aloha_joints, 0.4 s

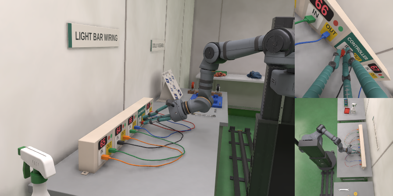R joints 46 82 92 84 -18 -76 113, -37 -646 53, 0 -92 -40, 1 -40 92, 20. Torso joints 820. Base. Camera 1197 -297 442, -94 -27 -21, -28 96 4
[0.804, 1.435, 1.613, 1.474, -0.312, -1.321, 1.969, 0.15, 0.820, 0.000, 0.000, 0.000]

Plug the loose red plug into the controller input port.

[0.810, 1.394, 1.622, 1.429, -0.287, -1.286, 1.974, 0.07, 0.820, 0.000, 0.000, 0.000]
